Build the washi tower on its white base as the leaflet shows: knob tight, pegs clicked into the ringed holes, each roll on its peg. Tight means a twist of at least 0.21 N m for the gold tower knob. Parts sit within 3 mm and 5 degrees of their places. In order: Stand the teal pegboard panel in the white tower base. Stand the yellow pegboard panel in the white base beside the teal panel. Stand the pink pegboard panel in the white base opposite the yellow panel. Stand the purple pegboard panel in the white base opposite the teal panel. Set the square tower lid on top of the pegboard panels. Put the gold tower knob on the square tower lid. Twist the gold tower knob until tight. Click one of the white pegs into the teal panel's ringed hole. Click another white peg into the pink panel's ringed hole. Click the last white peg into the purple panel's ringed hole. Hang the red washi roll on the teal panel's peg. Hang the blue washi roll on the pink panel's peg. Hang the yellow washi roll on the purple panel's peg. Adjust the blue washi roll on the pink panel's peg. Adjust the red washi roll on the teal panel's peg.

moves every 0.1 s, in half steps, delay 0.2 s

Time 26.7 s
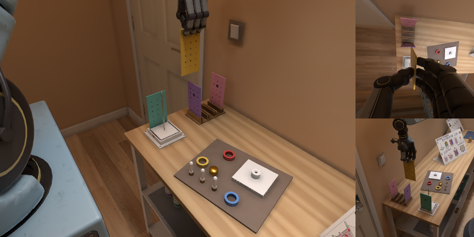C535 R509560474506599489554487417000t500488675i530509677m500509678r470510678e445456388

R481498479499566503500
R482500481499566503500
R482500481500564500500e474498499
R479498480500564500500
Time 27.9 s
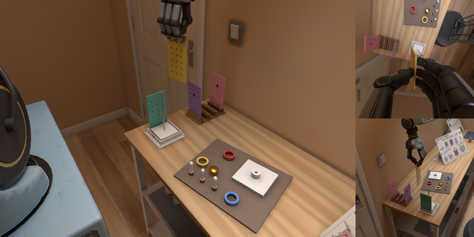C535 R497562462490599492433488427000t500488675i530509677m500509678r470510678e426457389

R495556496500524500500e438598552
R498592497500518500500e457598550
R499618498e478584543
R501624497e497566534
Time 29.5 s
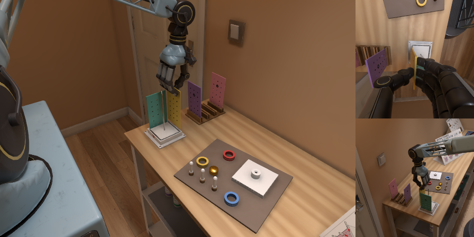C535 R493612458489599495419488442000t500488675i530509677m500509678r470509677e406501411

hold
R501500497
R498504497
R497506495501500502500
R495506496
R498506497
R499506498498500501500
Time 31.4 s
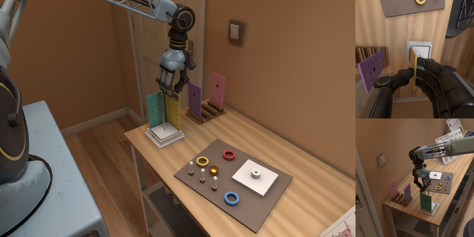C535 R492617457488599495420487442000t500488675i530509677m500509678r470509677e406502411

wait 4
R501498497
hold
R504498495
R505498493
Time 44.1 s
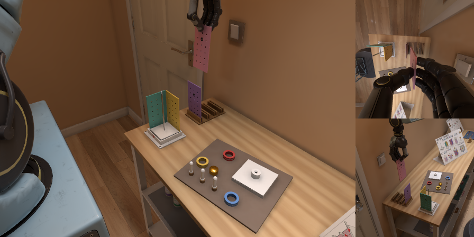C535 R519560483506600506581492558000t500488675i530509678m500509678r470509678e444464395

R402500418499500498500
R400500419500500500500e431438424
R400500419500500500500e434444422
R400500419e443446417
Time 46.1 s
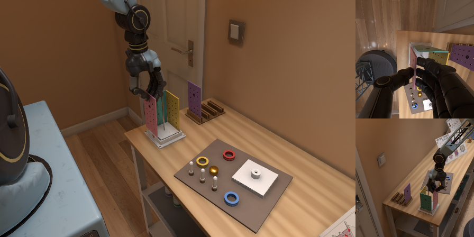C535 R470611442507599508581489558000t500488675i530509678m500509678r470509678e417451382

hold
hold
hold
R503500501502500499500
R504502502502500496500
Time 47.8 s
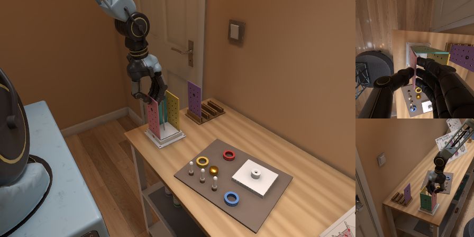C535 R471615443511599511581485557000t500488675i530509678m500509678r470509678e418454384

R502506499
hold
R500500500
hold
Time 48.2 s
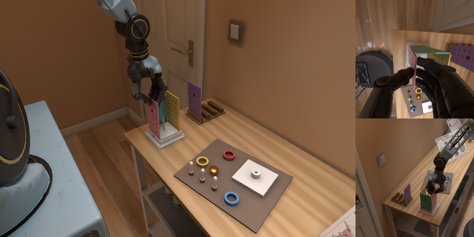C535 R472616443511599511581485557000t500488675i530509678m500509678r470509678e418454385

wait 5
R501500497
R502498496
R503498494
R505498493
R504502495
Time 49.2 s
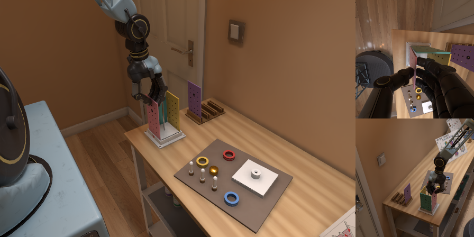C535 R472616443511599511581485557000t500488675i530509678m500509678r470509678e418454385

R502504499499500498500
R498506501
R496508505
R496508505498500497500
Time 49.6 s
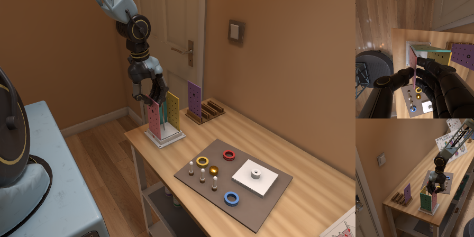C535 R472617442511599511581485557000t500488675i530509678m500509678r470510678e419454385

R496508505499500494500
R493506504503500494500
R497508502503500494500
R500508500503500494500
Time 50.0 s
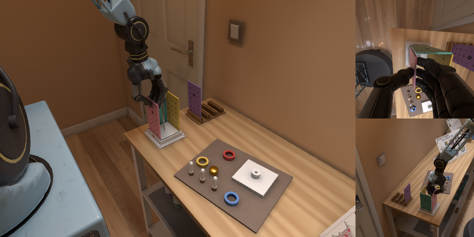C535 R471619443513599510580484557000t500488675i530509678m500509678r470509678e416456386

R498508501502500496500
R499506498
R502504499502500499500
R502506499
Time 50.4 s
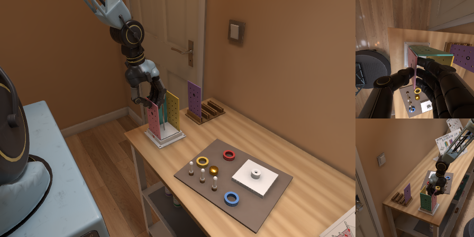C535 R471620443517598512580479557000t500488675i530509678m500509678r470509678e414457387

R499508498
R501508497
R502500499
hold
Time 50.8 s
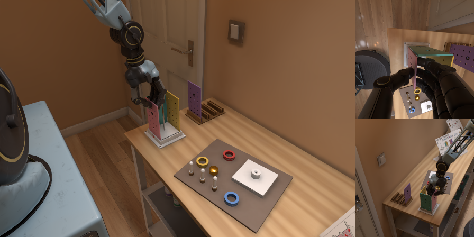C535 R471620443517598513580479557000t500488675i530509678m500509678r470510678e414457387

hold
hold
hold
hold
R499502498
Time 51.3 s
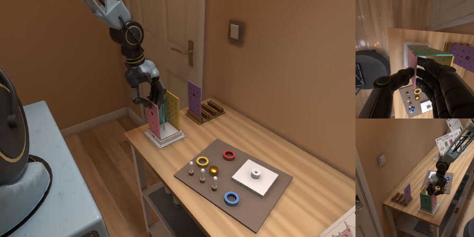C535 R471620443517598512580479557000t500488675i530509678m500509678r470510678e414457387

R499504498
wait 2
R499504498501500497500t500511496i500494498m500492497r500493498
R498504497504500495500t500499500i500499500m500499500r500499500
R497504495505500493500i500501500m500501500r500501500
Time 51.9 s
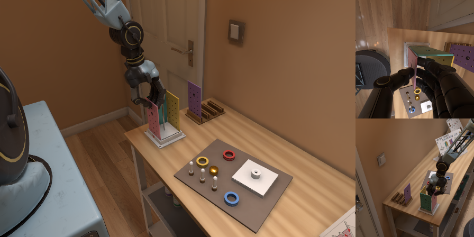C535 R471620443517598513580479557000t500488675i530509678m500509678r470510678e414457387

R498504497505500493500
R496498498504500495500t500500499i500501500m500501500r500501500
R499492498t500499500i500501500m500501500r500501500
R501492497t500495499i500505499m500505499r500505499
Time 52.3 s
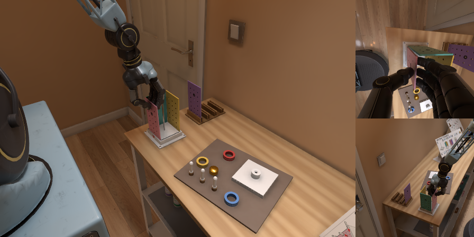C535 R470621443522596515578474556001t500486675i530511678m500511679r470511678e412457386

Rt500494500i500507499m500507499r500506499
R498498501i500505500m500505500r500505500
Rt500498501
R500498500t500498501i500502501m500502501r500502501
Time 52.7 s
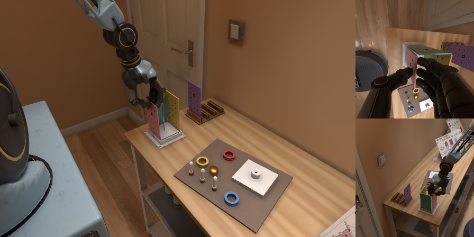C535 R470620442522596516578472556008t500483675i530515677m500515678r470515677e412456385

R500486500i500501500m500501500
R499472498r500501500
R498454497
R502440499
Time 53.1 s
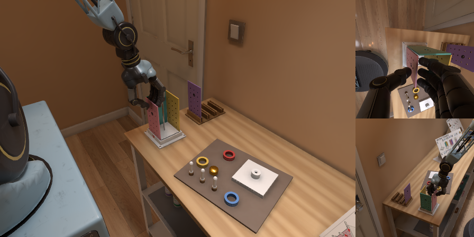C535 R470618443522596516578472556015t500480676i530518678m500518679r470518678e411455384

R507422505
R519414517
R544436537497500502500e499498498
R570472557493500504500
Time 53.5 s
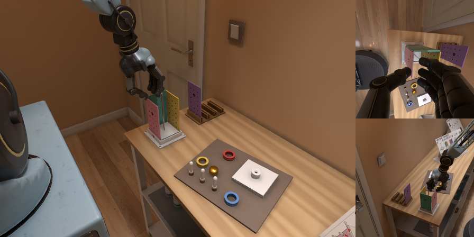C535 R470606443522596517578472556015t500480676i530518678m500518678r470518678e407449376

R583496572494500506500
R586500573497500506500
R584498569499500505500
R584498569498500504500e557550555
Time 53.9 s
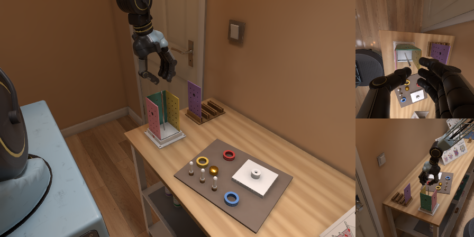C535 R483598454520597513579476557015t500480676i530518678m500518678r470518678e412452381

R583500572497500506500e557554555
R581502568497500506500
R577512562499500505500
R566526554499500505500
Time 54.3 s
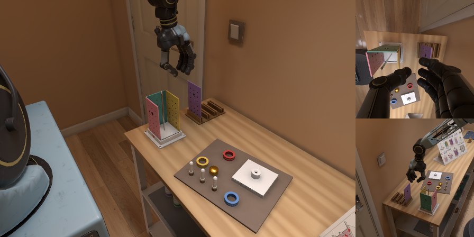C535 R500597469515598510580481557015t500480676i530518678m500518678r470518678e424462393

R539540535
R515550514501500502500
R500542500
R499528498
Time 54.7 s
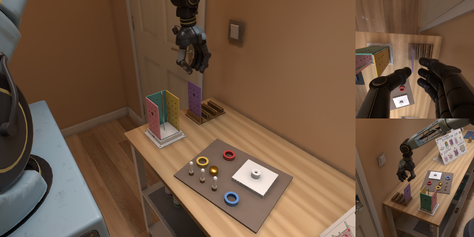C535 R513603480511599507581486557015t500480676i530518678m500518678r470518678e437474402

R499512498
R499504498
R499500498500500500500
hold
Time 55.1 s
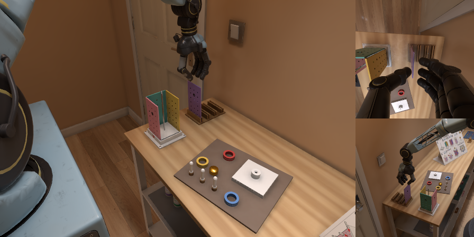C535 R514609480511599508581486557015t500480676i530518678m500518678r470518678e438477404

hold
R502518499
R502534499e500522512
R503538501
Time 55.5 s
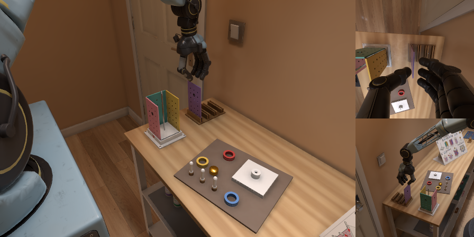C535 R513610480511599508581486557015t500480676i530518678m500518678r470518678e438478404

R500530500
R500524500
R502524499
R502522499
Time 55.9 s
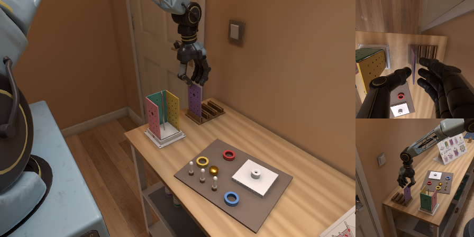C535 R513617480511599508581486557015t500480676i530518678m500518678r470518678e439482407

R499516498
R499506498
hold
Rt500502500i500499500m500498500r500498500
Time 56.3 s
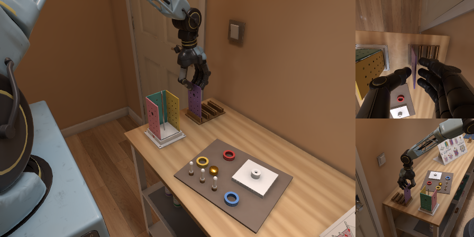C535 R514621480511599508581486557015t500480676i530518678m500518678r470518678e440484408

Rt500505500i500495500m500495500r500495500
Rm500495500
Rt500505500i500495500m500494500r500495500
R500500500t500505500i500495500m500494500r500495500
Rt500505500i500495500m500494500r500495500
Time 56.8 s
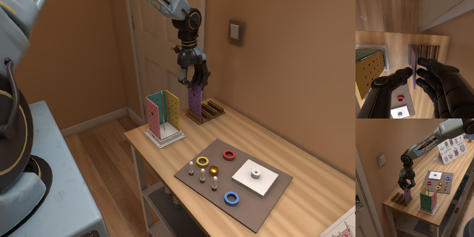C535 R514621480511599508581486557008t500483676i530514678m500514678r470514678e440484408

Rt500505500i500495500m500498500r500495500
Rt500501500i500498500m500498499r500499500
Rt500509496i500496498m500494497r500495498
Rt500517491i500492496m500489495r500491495
Rt500524487i500488494m500486494r500487494
hold
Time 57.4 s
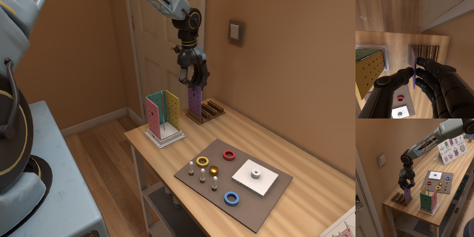C535 R514621480511599508581486557001t500487676i530511679m500511679r470511679e440484408

Rm500486494r500487494
Ri500488495
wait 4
R499496498
hold
hold
R499484498
R499470498
R499450498
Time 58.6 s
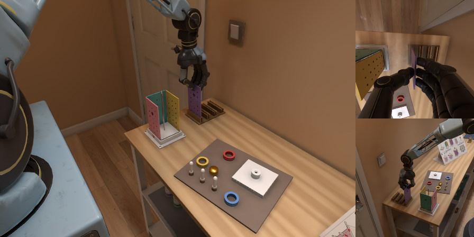C535 R514621480511599508581486557000t500488675i530510678m500510678r470510678e440484408

R498440497
R502412499500500500500e483456475
R502386499e479448468
R499372498e483444463
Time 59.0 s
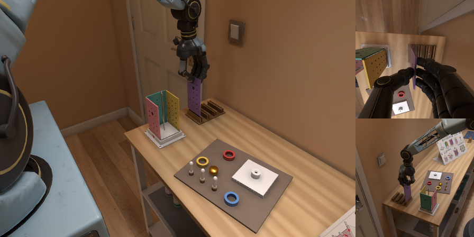C535 R513610480511599508581486557000t500488675i530510678m500510678r470510678e438479405

R502374499e488446463
R503374501e491450464
R499378498498498501500e491454464
R496388489500488500500
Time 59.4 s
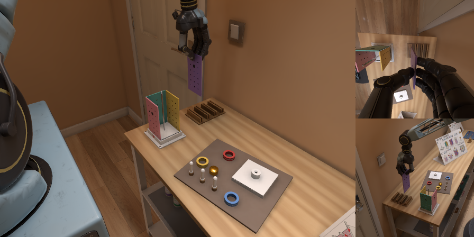C535 R514584480512599509581485557000t500488675i530510678m500510678r470510678e435467397

R491404477498476501500
R482438457498460501500
R474470443498444501500
R470492436498436501500
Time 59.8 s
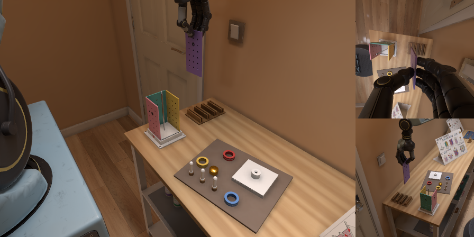C535 R512562477510599510573486567000t500488675i530510678m500510678r470510678e434456388

R470496436498436501500e515448438
R470500436499436503500e517454442
R468498437499436503500
R471498438498436501500
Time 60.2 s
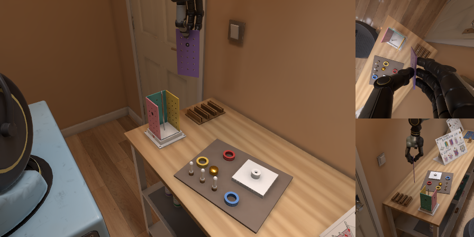C535 R506560464504599513535486593000t500488675i530510678m500510678r470510678e437443374

R473498437497436502500
R471500438497436502500
R469500439498436501500
R471508438498438501500e511478459
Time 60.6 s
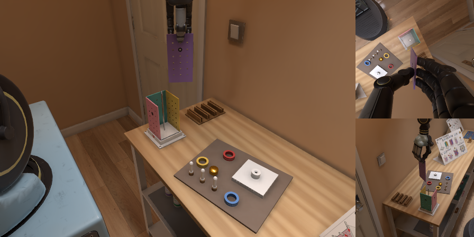C535 R499560450497599512489487599000t500488675i530510678m500510678r470510678e442434362

R473522442497440502500
R480558461497458502500
R490594478498478501500
R495618491498492501500
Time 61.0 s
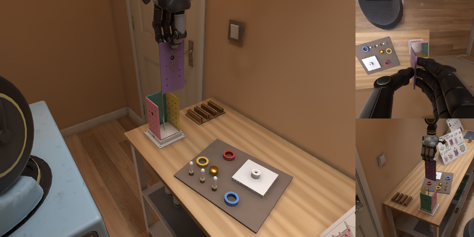C535 R493563438492599509447488584000t500488675i530510678m500510678r470510678e445429352

R497622499e520544570
R498622501e520548571
R499616503e525550567
R497594506
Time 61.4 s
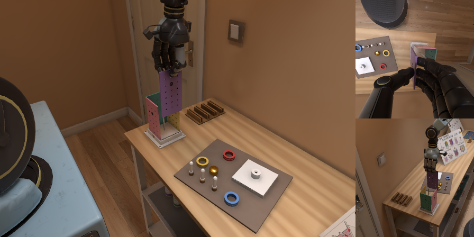C535 R492588436491599507442489581000t500488675i530510678m500510678r470510678e449435363

R495568507
R492548509
R493536508
R495524507
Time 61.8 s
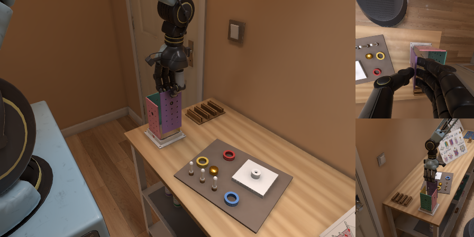C535 R491606438491599507443489581000t500488675i530510678m500510678r470510678e454445375

R498516504
hold
R500502500
hold
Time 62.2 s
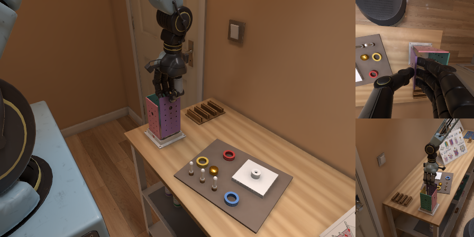C535 R490612439491599507443489581000t500488675i530510678m500510678r470510678e455448379

hold
Ri500487494r500488495
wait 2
R498500501
R498504504503500501500
R496506505
R496508505501498502500
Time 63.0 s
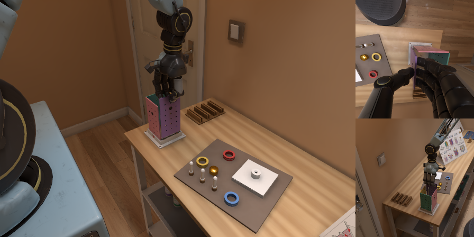C535 R490612439491599508443488581000t500488675i530510678m500510678r470510678e455449379

R495508503501498502500
R498510501
R502510499
hold
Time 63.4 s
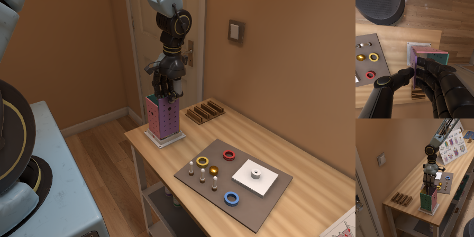C535 R489613440490599509442487580000t500488675i530510678m500510678r470510678e457449380

R500504500
R500504500
R500506500
R500504500
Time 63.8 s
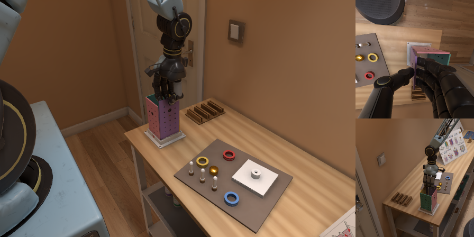C535 R489615440490599509442487580000t500488675i530510678m500510678r470510678e458450381

R500504500
R500504500
R500504500
R500504500
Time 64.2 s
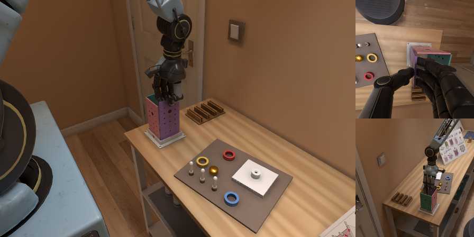C535 R489616440490599509442487580000t500488675i530510678m500510678r470510678e458451381

R499506498
R500498500
R499498498
hold
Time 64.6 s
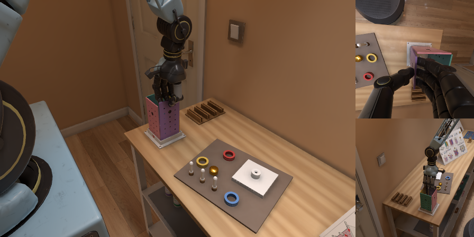C535 R489617440490599509442486581000t500489675i530510677m500510678r470510678e459451382

hold
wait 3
R503498501
R504498502
R506498503
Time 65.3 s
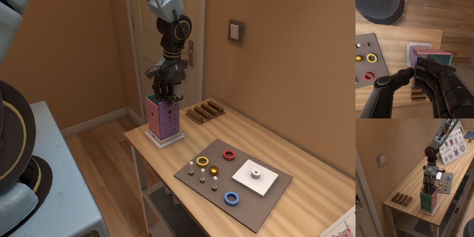C535 R489617440490599509442487581000t500489675i530510678m500510678r470510678e459451381

R506500503
R503502501
R499506498501500497500
R496508498502500496500
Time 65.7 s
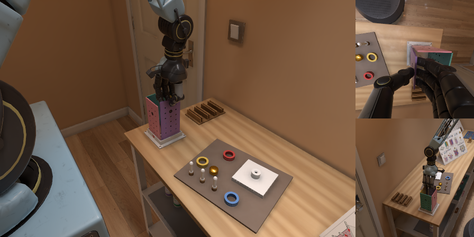C535 R490617441490599509442487581000t500489675i530510677m500510678r470510678e459452382

R494508497
R494508494504500500500
R496508493507500500500
R500506496506498503500
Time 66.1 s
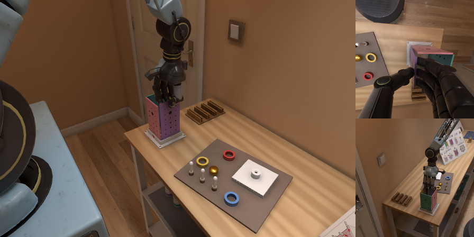C535 R489618440491599510442486581000t500489675i530510677m500510678r470510678e459452382

R502506499506498503500
R500508500505500504500
R499506498
R501504497
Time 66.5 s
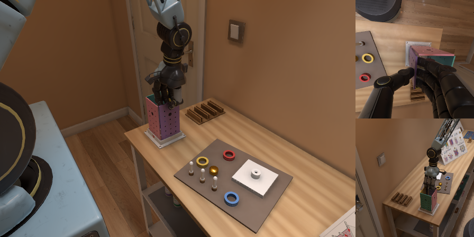C535 R489620440489598515442482579000t500489675i530510678m500510678r470510678e464452380

R500506500
R500506500
R499508498
hold
R500500500
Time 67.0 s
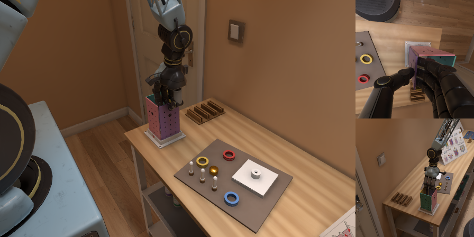C535 R489621440489598515443481580000t500489675i530510678m500510678r470510678e466452380

hold
hold
hold
hold
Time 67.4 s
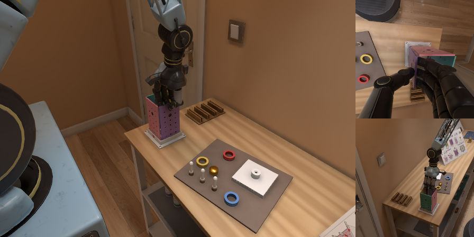C535 R489621440489598515443481580000t500489675i530510678m500510678r470510678e466452380

hold
R499502498
R499504498
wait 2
R501504497504500502500t500511495i500493497m500493497r500493497
R502504496507500505500t500501500i500499500m500499500r500499500
R504504495508500507500t500499500i500501500m500501500r500501500
R502504496507500505500
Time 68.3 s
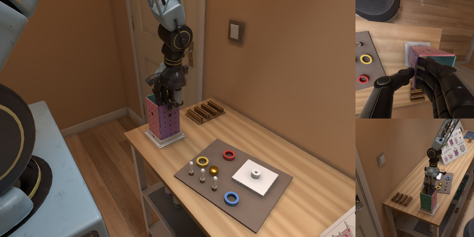C535 R489621440488598516443480580000t500489675i530510678m500510678r470510678e468452379

R502498496t500499500i500500499m500500499r500501500
R502492496t500499500i500500499m500500499
R501490497501498502500t500495499i500504499m500504499r500504499
Rt500494500i500505500m500506499r500505499
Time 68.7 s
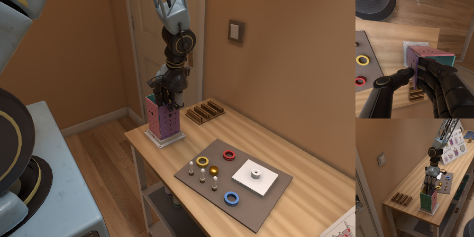C535 R489621439485597521444475579002t500487675i530512678m500512679r470512678e475451376

Ri500505500r500505499
R500500500t500497501i500502500m500503500r500502500
Rm500500501
hold
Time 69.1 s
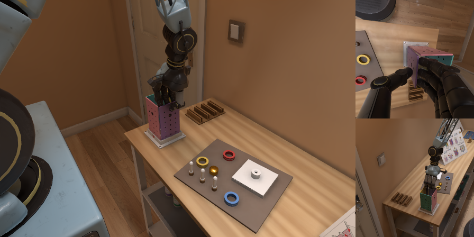C535 R489620439484597521443474578012t500482675i530517678m500517677r470517678e475451375

hold
R500502500
hold
hold
hold
